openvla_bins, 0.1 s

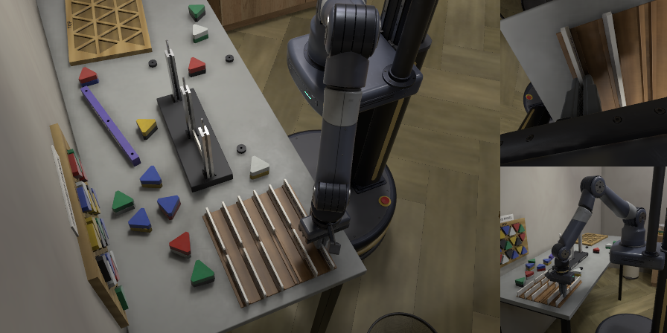R 174 188 1253, 1 58 82, -92 33 -22, 4. Base. Camera 1167, -1 -57 -82

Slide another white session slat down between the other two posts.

128 123 121 128 128 128 0 128 128 128
